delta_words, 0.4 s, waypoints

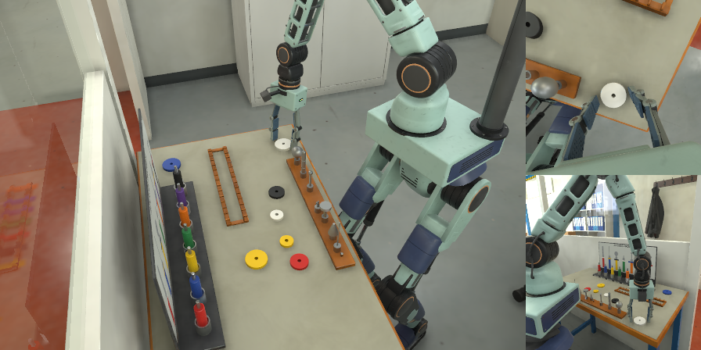R 29 918 1185, -9 99 -11, -75 0 66, 67. Base. Camera 946, -3 67 74, 100 4 0

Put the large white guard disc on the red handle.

R down 4 B500500500
